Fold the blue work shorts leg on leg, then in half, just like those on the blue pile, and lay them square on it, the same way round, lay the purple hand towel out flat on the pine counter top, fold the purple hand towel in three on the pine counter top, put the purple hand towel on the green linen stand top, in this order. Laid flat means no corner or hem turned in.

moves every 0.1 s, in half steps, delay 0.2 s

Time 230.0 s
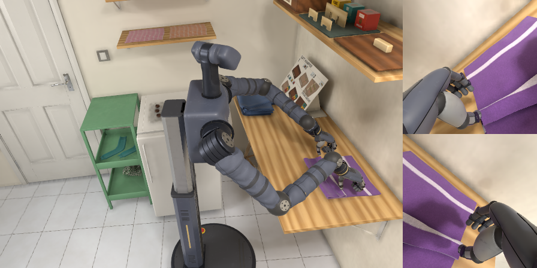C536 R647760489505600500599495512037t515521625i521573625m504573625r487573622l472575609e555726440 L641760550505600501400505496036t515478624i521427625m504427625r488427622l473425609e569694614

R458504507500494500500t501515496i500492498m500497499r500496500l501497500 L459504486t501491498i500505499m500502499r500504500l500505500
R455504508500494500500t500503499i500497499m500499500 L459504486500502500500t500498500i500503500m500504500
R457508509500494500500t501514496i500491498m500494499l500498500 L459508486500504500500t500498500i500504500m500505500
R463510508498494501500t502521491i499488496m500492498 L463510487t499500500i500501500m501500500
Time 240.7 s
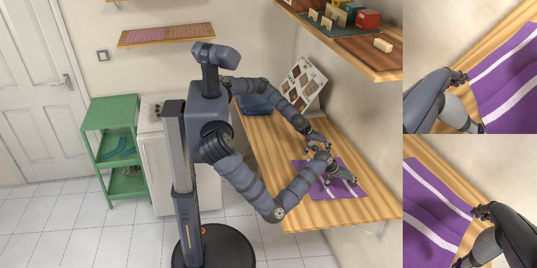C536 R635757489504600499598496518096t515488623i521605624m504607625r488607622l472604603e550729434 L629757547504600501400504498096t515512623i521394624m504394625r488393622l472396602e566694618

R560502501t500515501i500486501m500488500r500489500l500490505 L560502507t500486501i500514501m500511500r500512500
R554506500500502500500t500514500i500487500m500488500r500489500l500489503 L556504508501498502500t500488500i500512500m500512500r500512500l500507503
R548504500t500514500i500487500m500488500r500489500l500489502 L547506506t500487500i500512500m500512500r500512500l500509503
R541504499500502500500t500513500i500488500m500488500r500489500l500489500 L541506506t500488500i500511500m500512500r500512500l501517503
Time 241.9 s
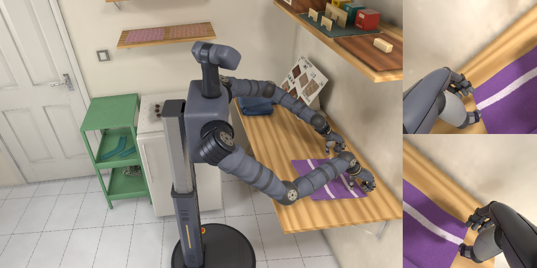C536 R659761489502600500599498514035t515521624i521571625m504572625r487572622l473574609e564719447 L653761550502600500400502496035t515479625i521430626m504427626r488429622l473427609e574694607

R513516501501502502500t500499500i500501500m500501500 L513516501501498502500
R510516499500502500500i500502500m501500500 L511516501
R508514500500502500500i500502500m500500501 L508516500498500501500
R506516498m500499500 L504516501
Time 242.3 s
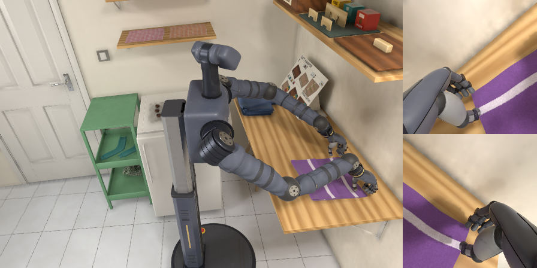C536 R662765489500600500599500513029t515525624i521568625m504570625r487571622l473573609e566716450 L656765551501600501400501496031t515476624i521431625m504430625r488429622l473427609e575695604

R504516499500502500500 L502516501
R502516499 L502516501
R502514501 L502514499
R501514502 L502514499
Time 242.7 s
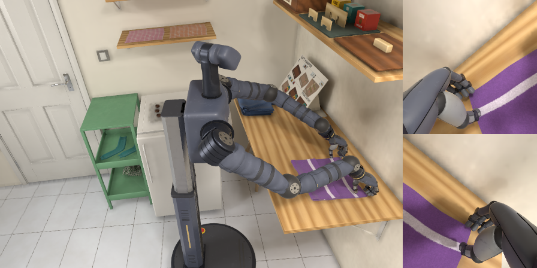C536 R664768489500600500599500511032t515523624i521570625m504570625r487571622l473573609e566715452 L658768551501600500400501496032t515477624i521430625m504430625r488429622l473427609e575697602

R500508500
hold
hold
L498500501
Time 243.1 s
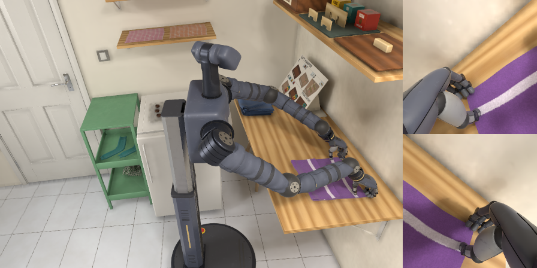C536 R664771489500600500599500511032t515523624i521570625m504570625r487571622l473573609e567715453 L658771551501600500400501496032t515477624i521430625m504430625r488429622l473427609e575699601

hold
R498500501
hold
R498498501
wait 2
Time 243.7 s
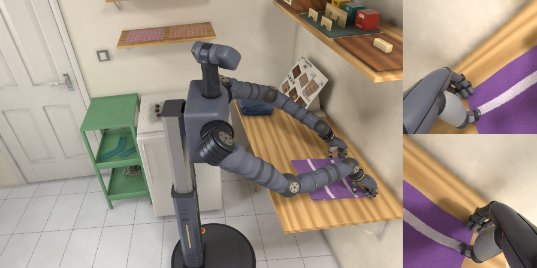C536 R664771489500600500599500511032t515523624i521570625m504570625r487571622l473573609e566716453 L658771551501600500400501496032t515477624i521430625m504430625r488429622l473427609e575699601

hold
R500504500 L500502500
R500508500 L500508500
R500508500 L499512498
R500508500 L500512500
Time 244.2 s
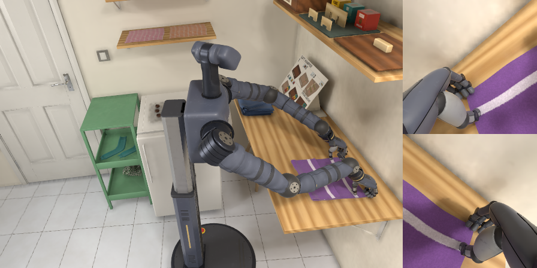C536 R664771489500600500599500511032t515523624i521570625m504570625r487571622l473573609e566716453 L658771551501600500400501496032t515477624i521430625m504430625r488429622l473427609e575699601

R500510500 L500516500
Rr500497500l500497500 Lm500499500
Rt500504500i500498500m500499500r500495500l500494500 Li500499500
Rt501508499i500496500m500498500
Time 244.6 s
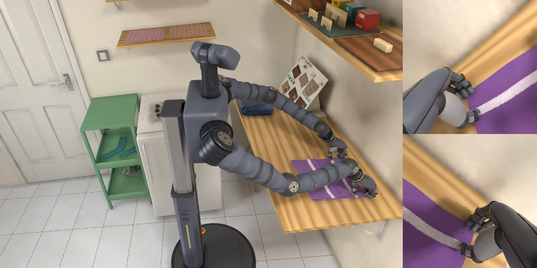C536 R664772489501600500599499511031t515524624i521570625m504570625r487571622l473573609e566716454 L658772550501600500400501496032t514477624i521430625m504430625r488429622l473427609e575699600

R500510500r500497500 Lt501499501
Rt501504500m500498500r500497500l500498500 L500514500
R502510499t500501500m500498500r500497500l500497500 Lt502499501
Rt500499500
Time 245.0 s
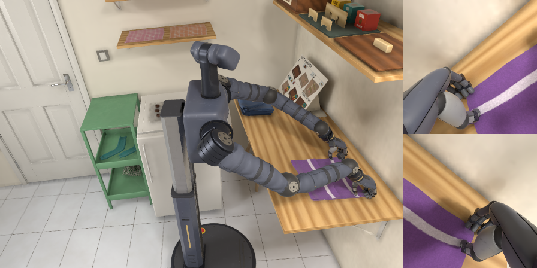C536 R663772489501600501599499511024t515529623i521568625m504568625r487566622l473568609e566716454 L658772550501600500400501496032t514477624i521430625m504430625r488429622l473427609e575699600

Rt500499500r500498500l500498500 Lt502500500m499499501
Rt500507499i500495499m500497500 Lt501494500i500504501m500504501r500505500l500505500
Rt502519494i500489497m500494499 L500514500i500504500m500505500
R501512498t503531487i499483494m500491497l500499500 Li500505500m500506500r500505500l500505500
Rt503527487i499484494m500491497r500498500l500498500 L501514502t501499500i500507500m500506500r500505500l500505500
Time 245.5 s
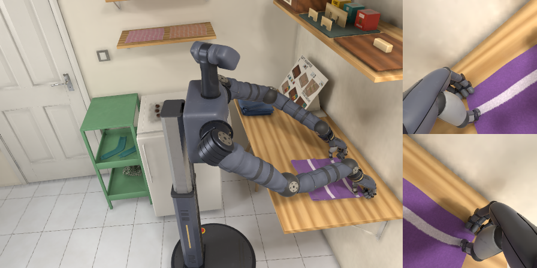C536 R664772489501600501599499511020t515530623i521566625m504566625r487562622l472564609e566716454 L658772550501600500400501496031t514476625i521430626m504430626r488431622l473428609e575699600

Rt503520490m500493498r500497500l500497500 L501512502t501500499m500505500r500505500l500505500
R502510499t503520490i500486495r500497500l500497500 Li500506500m500506500r500505500l500505500
Rt503521490i500484495m500494499r500497500l500497500 Li500507500m500506500r500505500l500505500
R499512498t503522489r500497500l500497500 Li500507500m500505500r500505500l500505500
